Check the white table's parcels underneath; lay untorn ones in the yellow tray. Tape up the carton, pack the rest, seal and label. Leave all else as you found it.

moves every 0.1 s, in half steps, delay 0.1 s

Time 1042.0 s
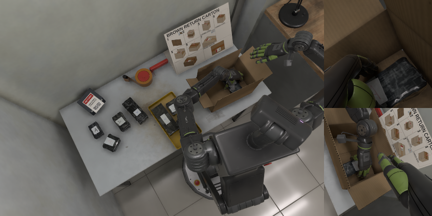C573 R623790389526596486416529546030t555604574i527643597m504653602r483645597l460623585e690768352 L591861393506599488411500455090t515506625i521400625m504400626r487400622l473404606e512798339

L499400497e475452522
L499388497e477442523
L499386497e482442522
L498386499
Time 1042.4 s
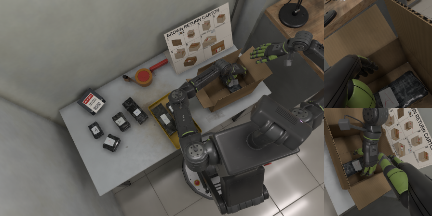C573 R623790389525596486416529546030t555604574i527643597m504653602r483645597l460623585e690768352 L591839393506599488411500455091t515506624i521400625m504400626r487400622l473404606e506788343

L498386499
L499386497
L493390496
L473410491
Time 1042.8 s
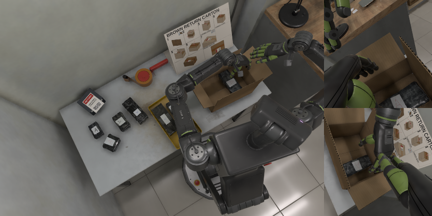C573 R623790389526596486416529546030t555604574i527643597m504653602r483645597l460623585e690768352 L591815393506599488411500455091t515506624i521400625m504400626r487400622l473404606e503776347

L448434486500498500500e455464494
L415462478500496500500e425484477
L389484472498496499500e407500461
L378498467498496499500e401508448
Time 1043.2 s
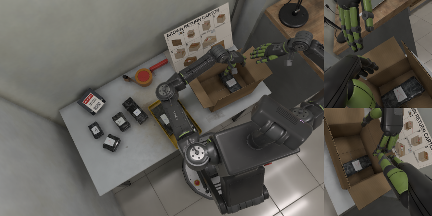C573 R623790389525596486416529546030t555604574i527643597m504653602r483645597l460623585e690768352 L577802390506599488412500453091t515506624i521400625m504400626r487400622l473404606e493769345

L376500466498496499500e404510439
L378500467499494502500e411506434
L378502467499494502500e419504429
L378508467498496499500e426506424
